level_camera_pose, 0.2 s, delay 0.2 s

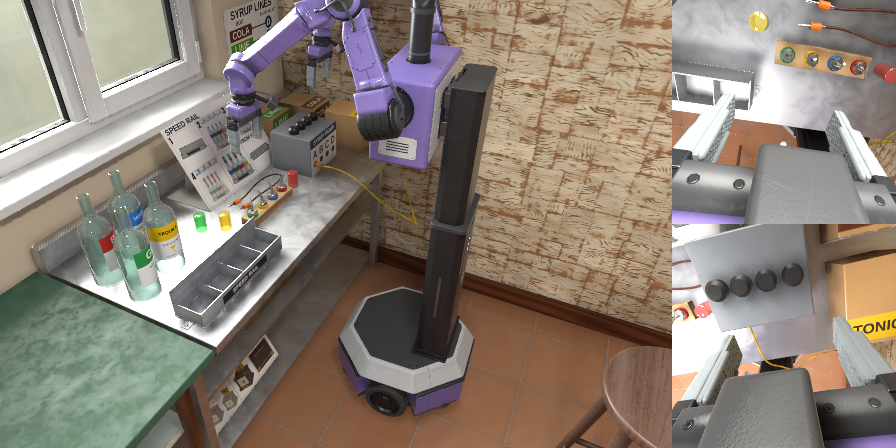R -66 635 1764, -9 99 5, 47 0 88, 94. L -263 663 1328, -5 100 2, 48 0 88, 94. Base. Camera 1737, 0 59 81, 100 1 0
R484659691491599505547500588094 L434666582495600502548500588094 B500500500

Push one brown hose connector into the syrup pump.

R490667704495600505569500572094
